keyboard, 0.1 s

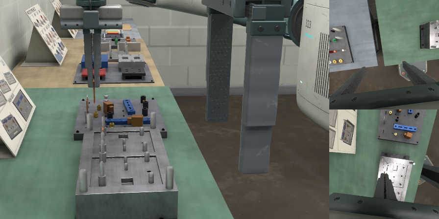R -154 253 1030, 0 100 1, 99 0 11, 2. L 70 158 444, 0 100 0, -12 0 99, 128. Base. Camera 435, 0 29 96, 100 -1 0

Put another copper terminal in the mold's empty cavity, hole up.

R> d5 s24 x2
